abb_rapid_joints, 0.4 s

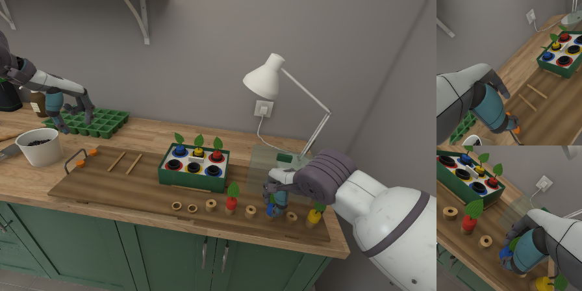R joints 107 82 -69 130 70 -68 41, 607 -339 1005, -1 0 -100, 98 18 -1, 25, tips 22 34 154, 34 79 155, 9 80 155. L joints 146 69 -95 117 88 -70 31, 675 278 1151, 0 0 -100, -94 35 0, 28, tips 22 -25 153, 22 -91 155, 9 -54 93. Torso joints 383. Base. Camera 171 -193 1488, 82 6 -56, 13 -99 8
T_ROB_R: MoveAbsJ [107.3,82.4,-69.0,130.5,70.3,-68.2,40.9], vmax, fine, tool0;
T_ROB_R: g_MoveTo 25.0;
T_ROB_R: Set_thumb [21.8,33.8,153.6];
T_ROB_R: Set_index [34.1,78.6,154.7];
T_ROB_R: Set_middle [9.3,79.7,155.1];
T_ROB_L: MoveAbsJ [146.3,68.7,-94.9,117.2,88.4,-69.9,30.7], vmax, fine, tool0;
T_ROB_L: g_MoveTo 27.8;
T_ROB_L: Set_thumb [21.6,-24.6,153.0];
T_ROB_L: Set_index [22.2,-91.2,154.5];
T_ROB_L: Set_middle [8.8,-54.2,92.9];
Set_torso [383.0];
Set_base [0.0,0.0,0.0];

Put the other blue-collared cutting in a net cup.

T_ROB_R: MoveAbsJ [108.9,81.7,-67.1,130.1,72.5,-71.0,40.8], vmax, fine, tool0;
T_ROB_R: g_MoveTo 9.0;
T_ROB_R: Set_thumb [21.6,42.5,151.8];
T_ROB_R: Set_index [33.2,76.1,153.9];
T_ROB_R: Set_middle [9.3,76.6,154.0];
T_ROB_L: g_MoveTo 27.9;
T_ROB_L: Set_thumb [21.7,-24.3,153.0];
T_ROB_L: Set_middle [8.8,-54.3,93.1];
Set_base [0.0,0.1,0.0];
